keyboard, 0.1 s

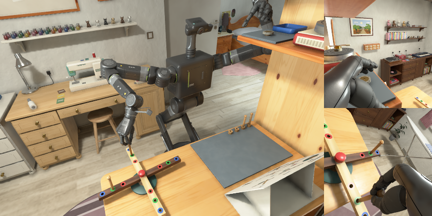R -220 680 714, -4 100 1, -49 -1 -87, 1, tips 14 37 124, 23 49 124, 6 57 125, -10 43 56, -22 42 51. L 416 168 954, -58 65 -48, -24 43 87, 96, tips 15 12 123, 21 -106 124, 4 -106 125, -13 -107 122, -28 -104 102. Base. Camera 848, -4 55 83, 100 7 0

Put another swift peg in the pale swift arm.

R> d1 x1
